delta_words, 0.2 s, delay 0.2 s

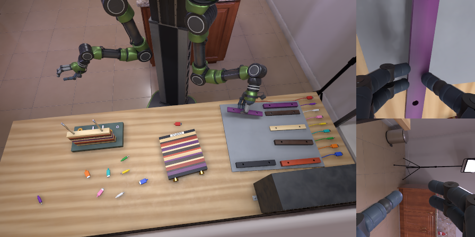R -719 955 810, -90 26 -36, -24 -97 -10, 34, tips 0 -26 146, 12 25 146, -12 25 146. L 361 975 581, -14 98 -13, -6 -14 -99, 14, tips 0 16 143, 12 -15 144, -12 -15 144. Base. Camera 1923, 0 88 47, 100 0 0

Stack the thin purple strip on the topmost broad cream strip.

R right 1 close 1t500500499i500499500m500499500 L left 44 up 74 near 103 tipnear 16 cw 21 tipleft 15 close 14t500475486i500518493m500518493 B500500500
